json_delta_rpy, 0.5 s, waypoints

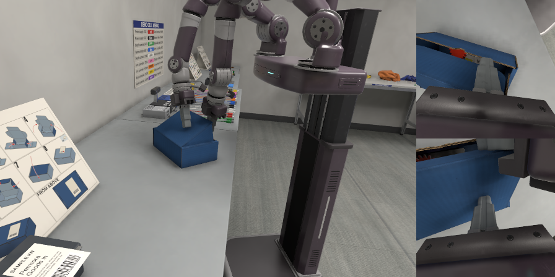R 421 -24 137, -13 31 -94, -40 85 34, 0. L 327 -38 114, 5 -27 -96, -43 86 -26, 0. Base. Camera 547 993 478, -19 -91 -36, -98 18 6

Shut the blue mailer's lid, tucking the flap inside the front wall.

{"right": {"position": {"x": -10.0, "y": -4.1, "z": -26.6}, "rotation": {"roll": -0.1, "pitch": 0.6, "yaw": 0.3}}, "left": {"position": {"x": -25.7, "y": 7.9, "z": 3.8}, "rotation": {"roll": -0.1, "pitch": -0.4, "yaw": -0.2}}, "base": {"forward": -0.3, "left": 0.0, "turn_left": 0.0}}
